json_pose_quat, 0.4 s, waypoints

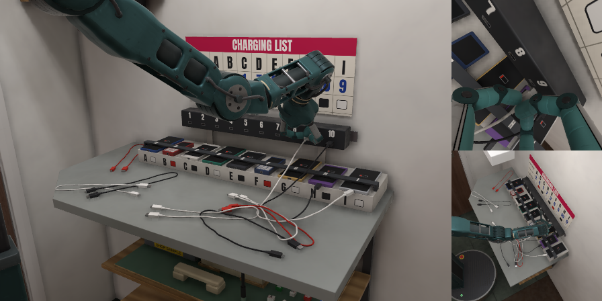R 707 85 151, 59 19 -78, 62 -73 29, 11, tips 0 -16 138, -6 -3 128, -16 9 138. Base. Camera -127 -645 491, 57 76 -33, 79 -61 -3
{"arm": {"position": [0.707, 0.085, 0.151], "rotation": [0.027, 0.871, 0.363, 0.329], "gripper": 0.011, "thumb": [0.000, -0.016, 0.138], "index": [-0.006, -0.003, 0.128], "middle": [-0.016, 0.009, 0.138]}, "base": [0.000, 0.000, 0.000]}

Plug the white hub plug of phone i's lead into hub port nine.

{"arm": {"position": [0.708, 0.085, 0.131], "rotation": [0.028, 0.871, 0.363, 0.331], "gripper": 0.000, "thumb": [0.000, -0.008, 0.132], "index": [-0.003, -0.001, 0.132], "middle": [-0.004, 0.002, 0.130]}}
